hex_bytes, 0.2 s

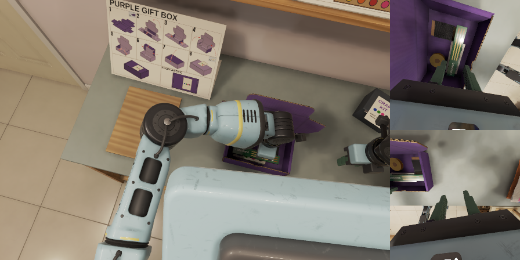R 453 764 157, -2 100 2, 100 2 -3, 40. L 224 866 224, 0 100 -1, -25 -1 -97, 41. Base. Camera 977, 0 95 32, 100 0 0

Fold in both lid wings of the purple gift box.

85C7707ED84483B4FAA3C6CF7E464080284A802A19800800800
